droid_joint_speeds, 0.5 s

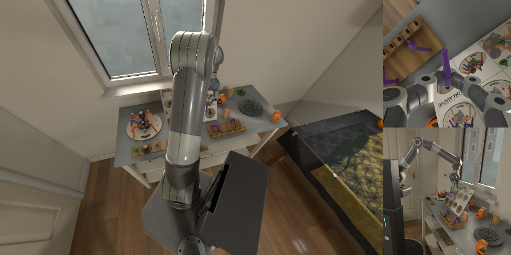R joints 73 28 -7 91 -20 79 -103, 172 -539 251, -3 9 -100, 100 1 -3, 1, tips 0 -13 175, 30 126 156, 0 11 178, -30 126 156. Torso joints 788. Base. Head -63 53. Camera -26 90 829, 27 -54 -80, -89 -45 0

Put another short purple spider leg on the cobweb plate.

[-0.34, -0.27, 0.08, 0.20, 0.25, -0.16, 1.16, 1.00, 0.000, 0.000, 0.000, 0.000, 0.000, 0.000, 0.000, 0.000, 0.000, 0.000, 0.000, 0.000, 0.000, 0.000, 0.000, 0.000, 0.00, 0.00]
